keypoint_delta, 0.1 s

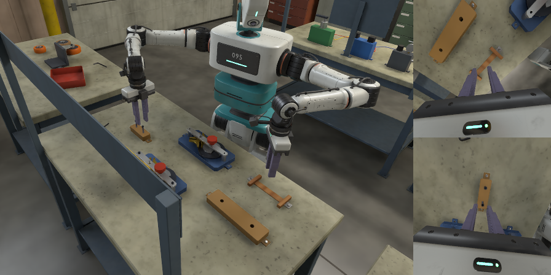R -255 765 1110, 0 100 0, 73 0 68, 28. L 248 734 784, 0 100 0, -4 0 100, 32. Base. Camera 862, 2 61 79, 100 -3 0

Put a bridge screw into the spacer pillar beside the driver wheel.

R500505501500500501500500501 L500500500500500496500500505 B500500500
